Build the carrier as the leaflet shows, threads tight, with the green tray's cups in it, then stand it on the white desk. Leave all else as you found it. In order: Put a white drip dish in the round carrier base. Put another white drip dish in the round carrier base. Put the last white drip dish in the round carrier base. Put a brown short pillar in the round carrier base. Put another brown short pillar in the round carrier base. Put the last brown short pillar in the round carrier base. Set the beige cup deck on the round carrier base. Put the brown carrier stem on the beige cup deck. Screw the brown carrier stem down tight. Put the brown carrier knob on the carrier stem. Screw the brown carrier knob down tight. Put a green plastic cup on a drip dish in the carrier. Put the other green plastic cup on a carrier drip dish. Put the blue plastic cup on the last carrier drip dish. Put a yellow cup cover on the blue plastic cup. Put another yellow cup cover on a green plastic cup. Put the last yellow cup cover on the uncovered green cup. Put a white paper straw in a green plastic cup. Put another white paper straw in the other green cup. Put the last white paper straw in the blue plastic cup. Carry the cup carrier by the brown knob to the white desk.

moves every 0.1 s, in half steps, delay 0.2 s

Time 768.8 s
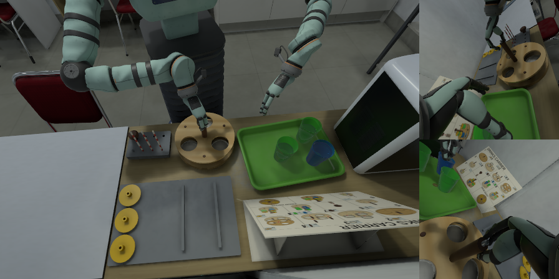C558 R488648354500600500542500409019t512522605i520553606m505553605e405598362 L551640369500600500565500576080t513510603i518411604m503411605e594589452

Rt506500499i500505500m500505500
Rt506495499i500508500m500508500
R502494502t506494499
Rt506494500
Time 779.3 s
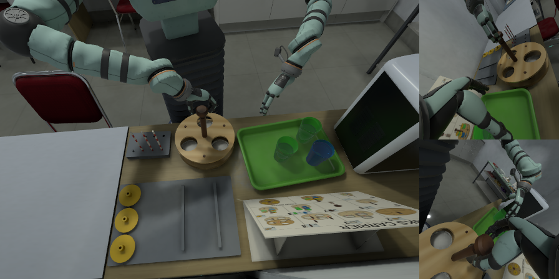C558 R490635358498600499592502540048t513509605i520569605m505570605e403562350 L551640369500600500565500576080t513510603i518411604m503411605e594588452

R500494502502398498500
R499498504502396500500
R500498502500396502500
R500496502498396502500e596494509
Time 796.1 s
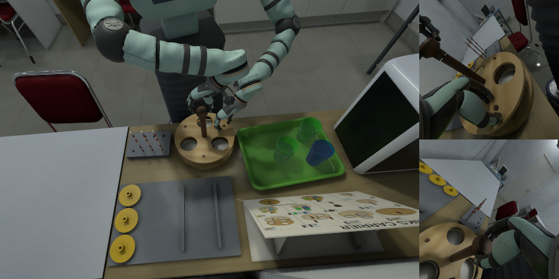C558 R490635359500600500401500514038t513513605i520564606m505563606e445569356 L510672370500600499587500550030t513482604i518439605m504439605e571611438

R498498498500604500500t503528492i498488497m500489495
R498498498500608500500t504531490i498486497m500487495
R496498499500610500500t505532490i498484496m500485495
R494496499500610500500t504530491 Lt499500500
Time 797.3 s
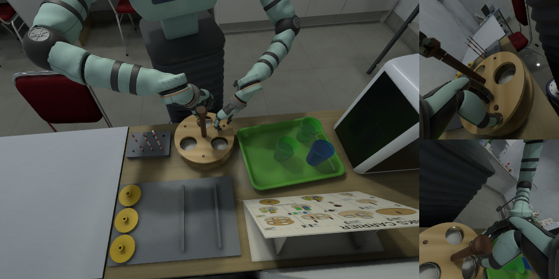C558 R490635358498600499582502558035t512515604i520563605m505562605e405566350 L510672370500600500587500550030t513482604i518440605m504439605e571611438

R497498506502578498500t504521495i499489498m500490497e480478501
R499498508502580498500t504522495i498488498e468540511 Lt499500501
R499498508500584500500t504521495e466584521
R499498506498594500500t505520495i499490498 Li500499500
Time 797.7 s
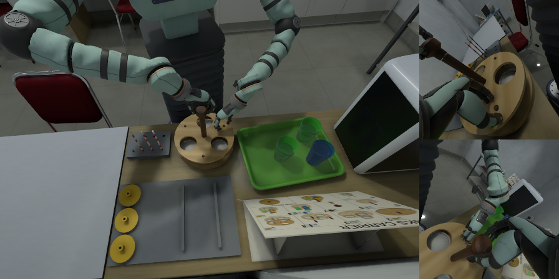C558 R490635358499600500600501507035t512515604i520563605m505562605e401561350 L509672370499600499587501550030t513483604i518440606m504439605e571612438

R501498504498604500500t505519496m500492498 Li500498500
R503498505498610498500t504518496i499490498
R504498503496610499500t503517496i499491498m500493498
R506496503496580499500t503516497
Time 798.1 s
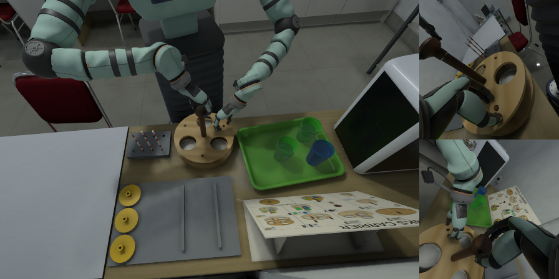C558 R489635358499600502578502438035t513515604i520563605m505562605e399577354 L509672370500600500587500550030t512482605i518440606m504439605e571611438

R506496503496536499500i499492499 Li500498500
Rt505517497
Rt505518497 Lt500500499
Rt505517497
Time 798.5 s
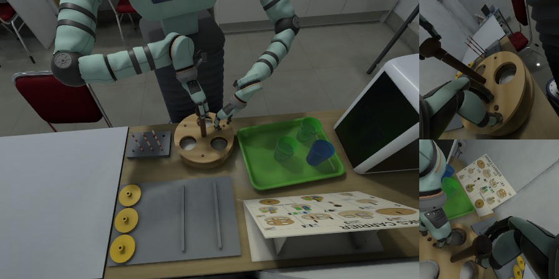C558 R489635358500600500541500409035t512514604i520563605m505561605e408587356 L509672370500600500587500550030t512482605i518439605m504439605e571611438

Rt502508499i499496499m500497499
R504494503t499500500i500499500m500501500
Rt499499500i500501500
R499496504t500498500i500502500m500501500 Lt500496500i500502500m500501500
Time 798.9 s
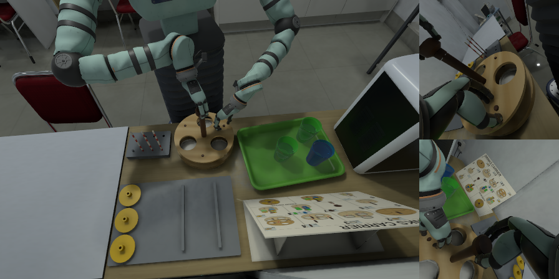C558 R489635358500600500541500409037t512514605i520563605m504562605e409587356 L509672370500600499587501550031t512483604i518440605m504439605e571611438

R497496504500472500500t501498500i500502500m500502500 Lt501491499i500505499m500503499
R499498504500426500500t501497500i500503500m500503500e447460490 Lt501486497i499509498m500504499
R500498502500398500500t501496500i500505500m501506500
R496496501502390500500t501498500i500504500m501506500 Lt501491499i500503500m500501500
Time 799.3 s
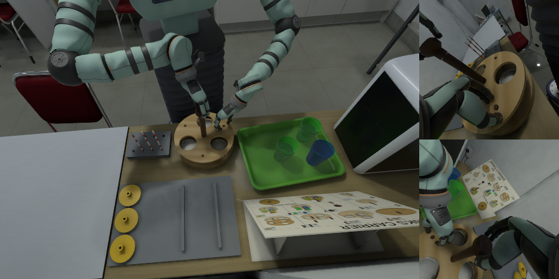C558 R489635359499600500563501423042t512511605i520566605m504565605e403583355 L510672370500600499587500550024t513480604i518444604m504442604e571611438

R496496499502396498500m501503500 Lt500508502i501492502m500496501
R498496500503406496500 Lt499514503i501489502m500494502
R500496500502412498500m500499500e519422481 Lt499515503i501488502m500494502
R502494498500416498500 Lt499514502i500490502
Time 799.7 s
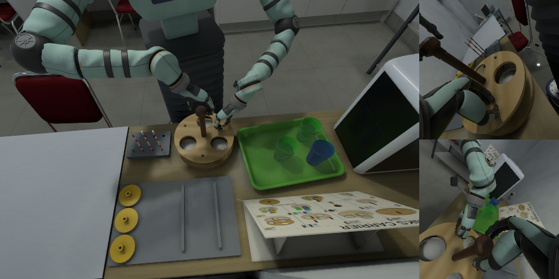C558 R489635359499600500599501490048t513509605i520570605m506570605e397569352 L509673370500600499587501550020t513475603i518444604m504441604e571612438

R503494496500418500500e527498494 Lt499513501i500493501m500497501
R502496498502410500500 Lt499512501m500497501
R502496502504398499500 Lt499510501
R501496504502392498500
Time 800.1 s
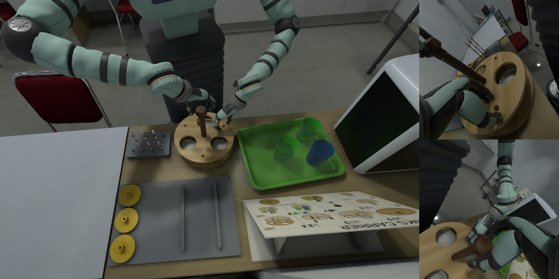C558 R489635359499600499589502545048t513509605i520570605m505570605e401564351 L509672370499600499587501550032t513482604i518438605m504438605e571612438

R502498502500392500500 Li500499501m500499501
R504498503500392502500 Lt499506501
R504496503500390502500e600492507 Li500501500
R502496502498390502500 Lt500503500i500502500m499499500
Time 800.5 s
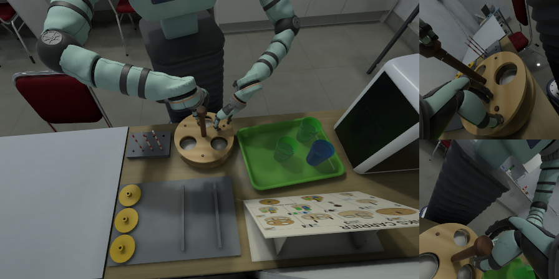C558 R489635359501600500529500596048t513509605i520570605m505570605e415571350 L509672369500600499587501550036t513485605i518435606m504438606e571612438

R500498502498390502500 L503508505m499500500
R500498502497390504500 Lt500503500i500503500
R500498500498390502500 Lt500502500i499504499
R500498500498392502500t500505500i500495500m500495500 Lt500501500m500501500
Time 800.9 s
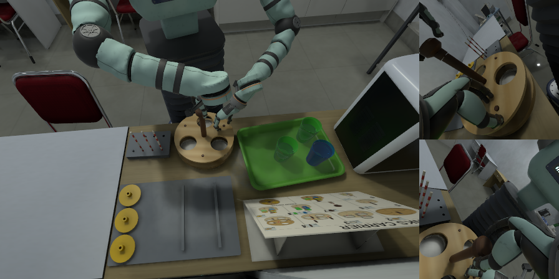C558 R489635359501600501439500579048t513509605i520570605m505570605e438569354 L509672370499600499587501550036t513486605i518436606m503438606e571611438

R498496500496392501500 Li500504499
R498498500496416501500t500505500i500495500m500495500 Lt499500500i500501500m501501499
R500500500498460502500t500499500i500495500m500495500 Lt500499500m501502499
R500500502498514500500t500507499i500497499m500497499
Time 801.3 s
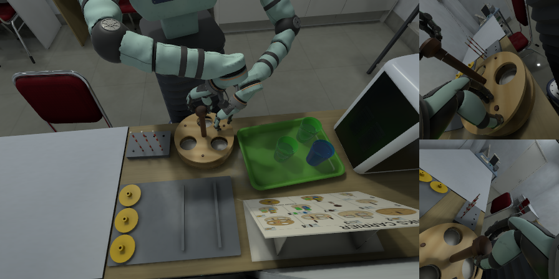C558 R489635359500600501401500516040t513512605i520565605m505565605e445569356 L510672370500600499587501550033t513485605i517440605m503438605e571611438

R498498500498568500500t501519497i499493499m500493498 Lt500499500
R498498500500600500500t503529492i498487497m499488496
R498498500500608500500t504530491i498486497m499487496 Li501500500
R496498499500608500500t504531490i498483496m500484495 Lt500498500
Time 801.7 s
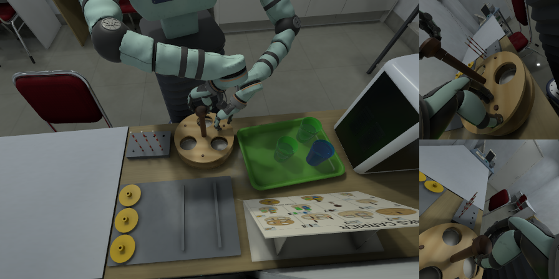C558 R490635359500600500416500554035t511515604i520563605m505562605e443569355 L510672370500600499587501550032t512484604i517439605m504439605e571611438

R496498499500610500500t504529491m500485495
R496498499500610500500t504526493i499486497m500488496
R496498499500610500500t504521495i499489498m500490497e411504484
R496498499500610498500t503516497i499492499m500493499 Lt500497500
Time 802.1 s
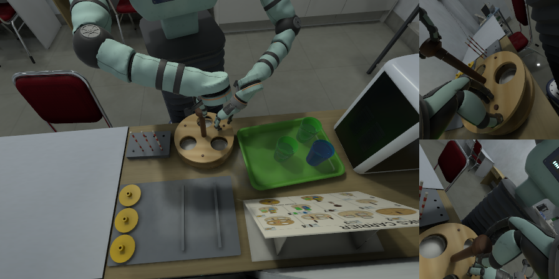C558 R490635359500600499482501598034t511515605i520562605m505562605e430571352 L510672370500600499587501550032t513484604i518439605m504439605e571611438

R496498499500610498500t503512498i499494499m500495499
R496498501500610498500t503509498i500495499m500496499 L499506504500502500500
R496498501500610498500t502507499i500496499m500496499e421476502
R496498501500604500500t502509499i499494499m500495499 Lt500496500i499501500
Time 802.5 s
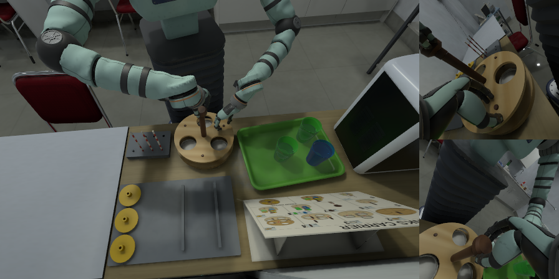C558 R490635359499600499562501579036t512515604i520563605m505562605e409570350 L510672370500600500587500550031t513483604i518439605m504439605e571612438

R496498501500592498500t503515498i499491499m500492498
R495498503500582498500t504523495i499487498m500489497
R497498506502580498500t504523494m499488496e470522510 Li500501500
R497498506502584498500t505520495m499489497e464580521 Lt500496500
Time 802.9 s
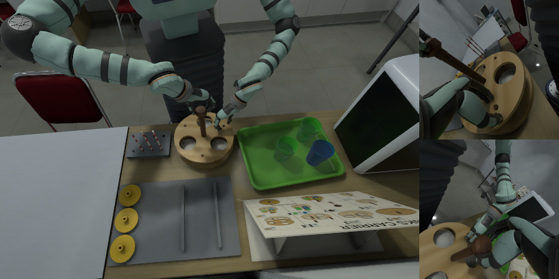C558 R489635359499600499598502519035t511515604i521563605m506563605e401561350 L510672370500600500587500549031t512483605i517439605m504439605e571611438

R498498502498594500500t508518496i498491498m499491497
R500498502498602500500t509515497i498492498m500492498 Lt500496500
R502498502498608498500t510512498i497493498m500494498 Li500501500
R502496502496612497500t511511499i498493499
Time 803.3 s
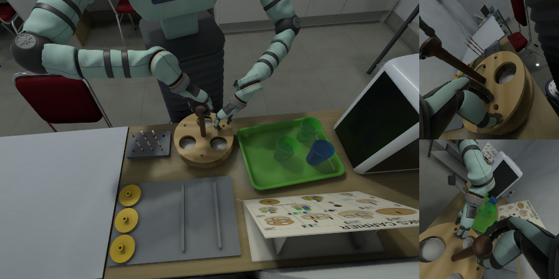C558 R489635359498600501588502452034t508516604i521563605m505562605e398577354 L510672370500600500587500549031t512483605i518439605m504439605e571611438

R505496505496594499500i498493499m500497499
R509496505496550499500
R508496503498516500500t510512498m500500501 Lt501495499i500499500
Ri499494499 L502508502
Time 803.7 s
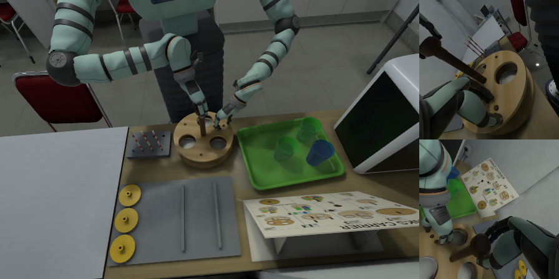C558 R488635359500600501543501410033t508515604i520562605m505559604e407587356 L509672370500600500587500549030t512483605i518441605m504439605e571611438

Lt502495499i500498500
Rt510510499 Li500498501
Rt505505500i499497500
R506496503t500499500i500499500 Li500497501
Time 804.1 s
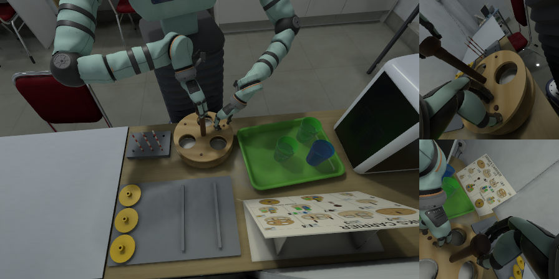C558 R488635359500600501542501409033t508515604i520562605m505559605e408587356 L509672370500600500587500549029t512481604i518441605m504440605e571611438

Ri500501500m500501500 Lt501498500
Rt500499500i500502500m500501500 Lt501499500
Rt501499500i500503500m500502500 Lt501500501
R502496502t501498500i500504500m500503500 Lt500501501
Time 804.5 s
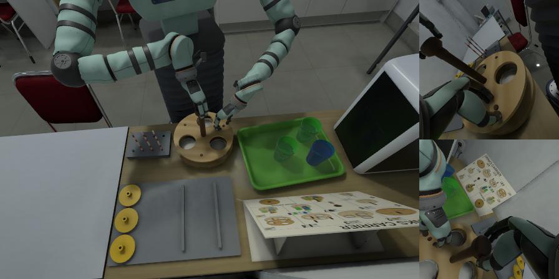C558 R489635359500600501541501409038t507512604i520563605m504561605e408587356 L510672370499600499587501549026t513478604i518440605m504440605e571611438

R500484502t503493500i500509500m500511500 Lt500502501i500498501
R500464500t505496500i500504500m501508500 Lt500504500
R486462498500496500500t505506500i500495500m501495500 L500492502
R467474493500490500500t503510500i500489500m501494500 L502468502i500498500
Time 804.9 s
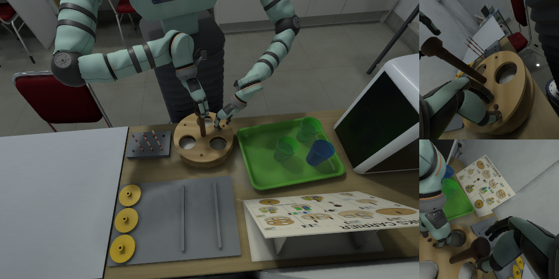C558 R489633359500600500541500409049t509508604i520570606m505568605e408587356 L510672370500600500587501549026t513478604i518440606m504440605e571611438

R441490487500484500500t501506500i500495500m500495500 L509452497500496500500t500507500i500495499m500495500
R418502481500478500500t500505500i500495500m500495500 L520452491500490500500t499511500i500491499m500490500
R404506477500476500500m500496500 L541466480500482500500t499515500i500486499m500485500
R400506477500474500500t500504500i500498500 L568480466500472500500t500517500i500484500m500483500
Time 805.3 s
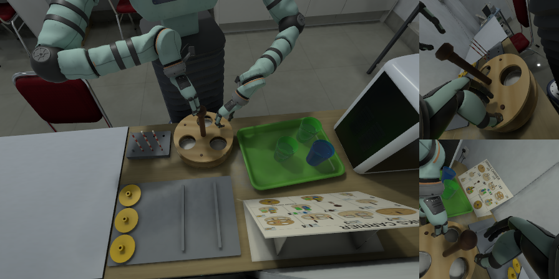C558 R477629356500600500552500415034t513515604i520562606m505563606e392581357 L512665369500600500585500552039t513486604i518434605m504435605e575608438

R402506477500474500500t500507499i500496499m500496499 L588486457500466500500t500518499i500486500m500482500
R403506475500474500500t501518496i499491498m500491497 L596488454500466500500t500514499i500487499m500486500e515488506
R403506475500472500500t500499500i500501500m500501500 L596488454500466500500i500493499
R402506477500472500500t500495501 L596488456500464498500
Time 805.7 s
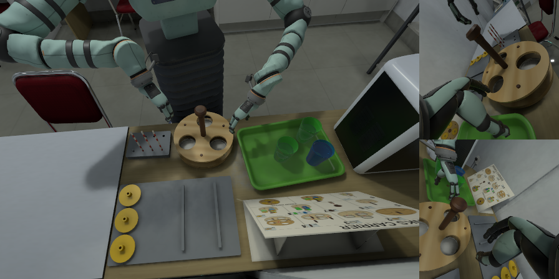C558 R458631351500600500566500425024t513521604i520558605m505558605e372573365 L527661361500600500573500569076t512505604i518416605m504415605e578605439

R402504477502474500500 L596486456498464498500
R406504478502474500500 L596486456498464500500
R420504480500478500500 L594488456498466500500
R442502485500484500500 L590488457498466498500
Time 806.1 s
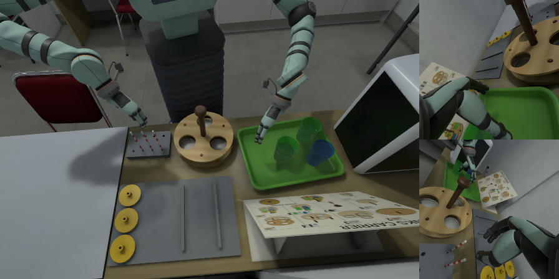C558 R433632345500600500582500442027t513520604i520560605m506560605e354553380 L551659349499600500549500587080t512510603i518411604m504410605e582601438

R467500493500490500500 L572496466500472498500
R488498498 L544510478500482498500
L522514491498490498500
hold
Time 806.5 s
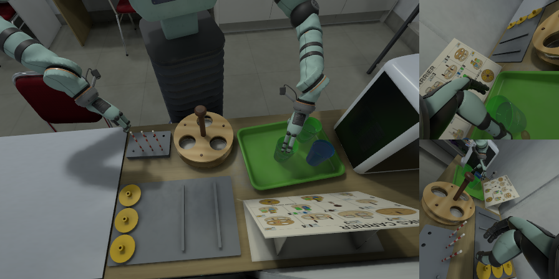C558 R425633342500600500586500449028t513520604i520560605m506560605e352548384 L566658341499600500531500595080t512510603i518411604m504410605e581599434

hold
hold
hold
hold
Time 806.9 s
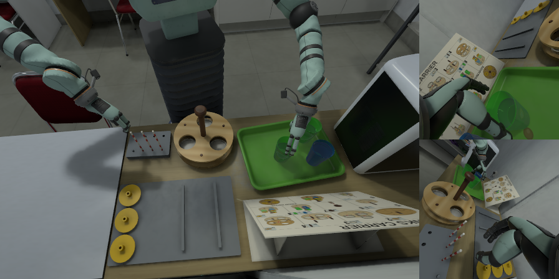C558 R425633342500600500586500449028t513520604i520560605m506560605e352548384 L567660341500600500529500596080t512510603i518411604m504410605e580599434

hold
R501498504 L500498502
hold
L500498502
R502496502
hold
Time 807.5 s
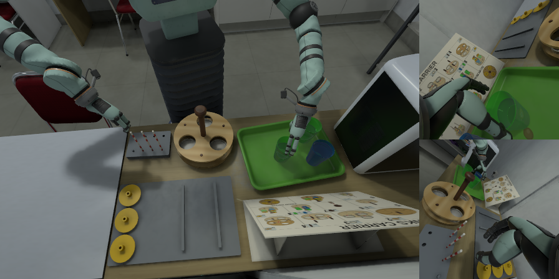C558 R425633343500600500586500449028t513520604i520560605m506560605e352548384 L567660341500600500529500596080t512510603i518411604m504410605e580600434

L502496502
R500496502
Re502500500 L500494502e506508499
Re500504502 Le512516500
R502496502e499510506 Le516522500
Re497512510 Le518522501
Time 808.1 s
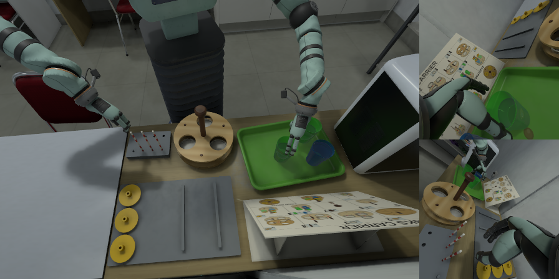C558 R425633342500600500586500449028t513520604i520560605m506560605e352549384 L567660341500600500529500596080t512510603i518411604m504410605e582601434

Re496514512 Le518522501
Re498514512 Le518522499
Re498514510 L500496502e516522498
Re498514510 Le514520498
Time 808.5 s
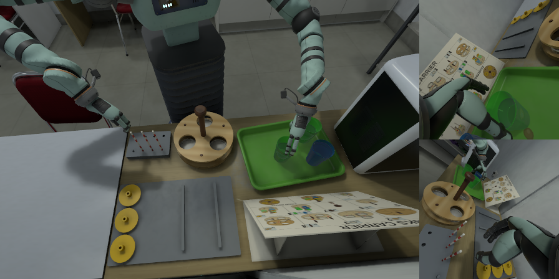C558 R425633342500600500586500449028t513520604i520560605m506560605e351551386 L567660341501600499529500596080t512510603i518411604m504410605e586606434

R499498504e499512506 L500496502e512516498
R500500502e499510504 L500498502e509512497
L500500502e503508496
L502498502
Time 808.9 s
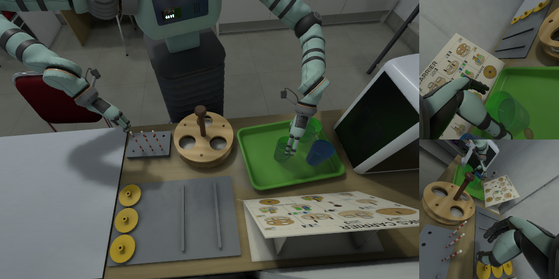C558 R425633342500600500586500449028t513520604i520560605m506560605e351553388 L567660341500600499529500596080t512510603i518411604m504410605e588609434

hold
hold
hold
hold
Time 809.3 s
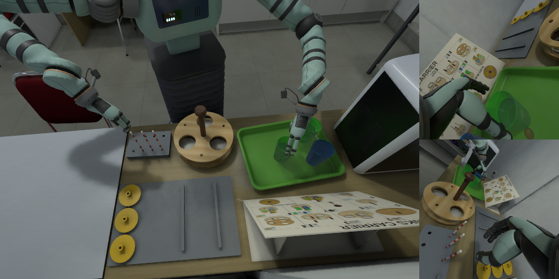C558 R425633342500600500586500449028t513520604i520560605m506560605e351554389 L567660341500600499529500596080t512510603i518411604m504410605e589610434

L500516502
L500532502502500502500
L500536502
L500532502t500493501i500503501m500503500
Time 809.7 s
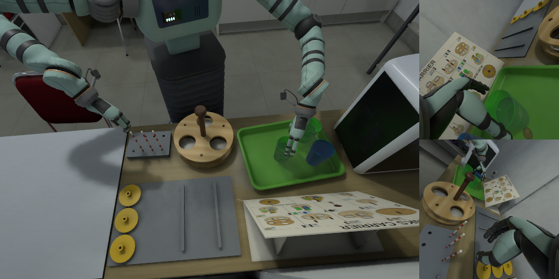C558 R425633342500600500586500449028t513520604i520560605m506560605e351554389 L567663341500600500529500596080t512510603i518411604m504410605e589611434

L500518502t500491501i500505501m500505500
L500506502t500492501i499500500m500505500
Lt500500501i500498499m500506500
Lm500505500
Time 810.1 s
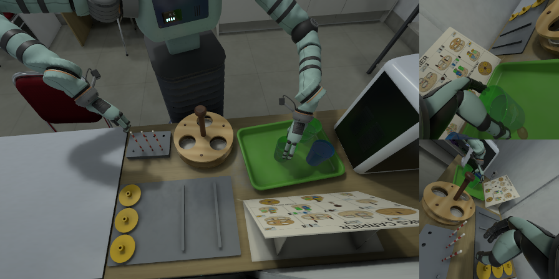C558 R425633342500600500586500449028t513520604i520560605m506560605e351554389 L567668340499600500529500596077t512504604i518414605m504414605e586614434

Lm500505500
L500498502t500499500m500505500
Li500503501m500501500
Lt500490502i500509502m500502500
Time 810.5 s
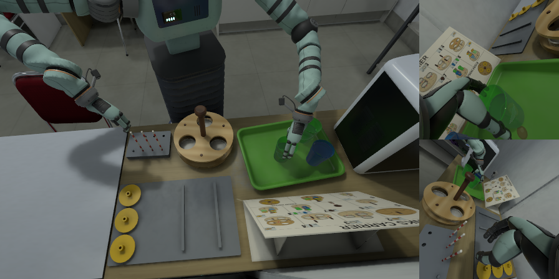C558 R425633342500600500586500449028t513520604i520560605m506560605e351554388 L567669341499600500529500596078t512507604i518412604m504420605e586614434

Lt500483503i500514503m500505500
Lt501478502i500515502m500508500
hold
Lm500508500
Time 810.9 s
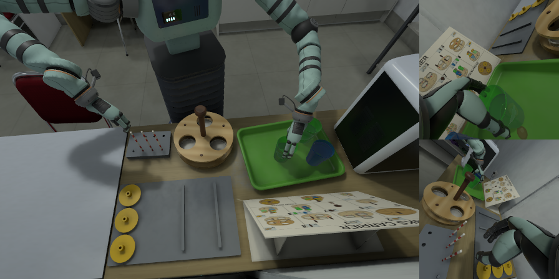C558 R425633342500600500586500449028t513520604i520560605m506560605e351554388 L567668341499600500529500596072t512503605i518417605m504420605e586614434

Lm500509500
L500496502
L500478502
L498458502
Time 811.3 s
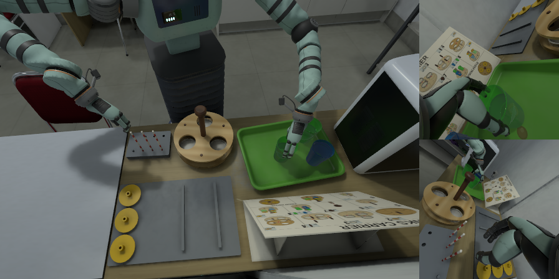C558 R425633342500600500586500449028t513520604i520560605m506560605e351554388 L567668341499600501529500596069t513501605i518418605m504421605e586614434

L484452500498496500500
L464452497498492500500
L438458493500488500500
L417464489502484500500
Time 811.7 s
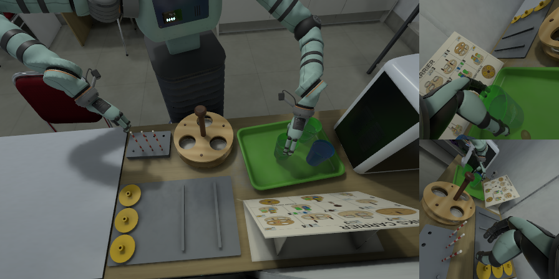C558 R425633342500600500586500449028t513520604i520560605m506560605e351554389 L563660340500600500526500597069t513501605i518418605m504421605e588611433

L409466486500480500500
L407468488500480500500
L406470490500482500500
L406472490500482500500
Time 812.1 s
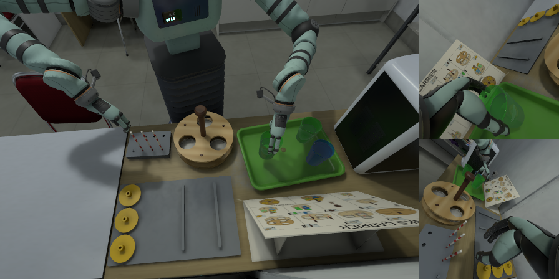C558 R425633342500600500586500449028t513520604i520560605m506560605e351554388 L544653337500600500512500599069t513501605i518418605m504421605e583612425

L406474490500482500500
L406474492498482502500
L406476494498482502500
L406480496500480500500
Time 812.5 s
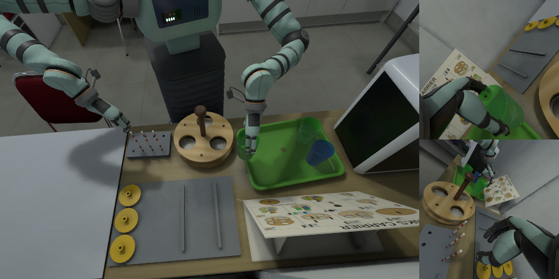C558 R425633342500600500586500449028t513520604i520560605m506560605e351554389 L523648335500600500498500600069t513501605i518418605m504421605e571615414

L403482497500480500500t499482502i499511502
L405484502500482500500
L404488508500484500500
L405492516498484500500
